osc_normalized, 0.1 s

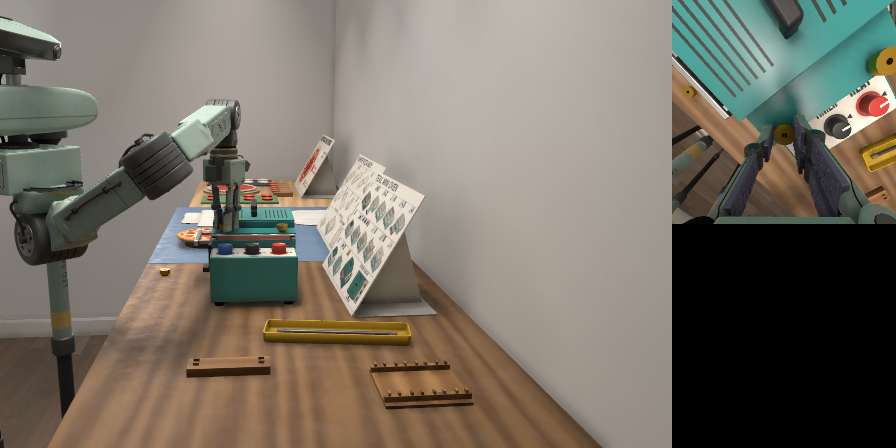R 474 272 174, 0 0 -100, 98 -19 0, 24. Base. Camera 1199 -1028 473, -32 93 -20, 94 33 2

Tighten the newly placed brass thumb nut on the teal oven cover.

[0.000, 0.000, 0.000, 0.013, 0.000, -0.356, 0.67, 0.000, 0.000, 0.000]
